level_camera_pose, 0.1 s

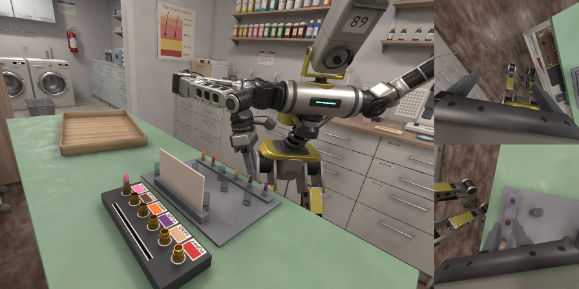R 137 310 606, 32 94 -12, -36 0 -93, 27. L 644 93 588, 0 100 0, -100 0 -6, 110. Base. Camera 398, 3 37 93, 100 -9 0
R534578402532594488464500407027 L661523397500600500400500494110 B500500500

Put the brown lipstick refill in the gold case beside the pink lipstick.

R534579402532594488464500407027
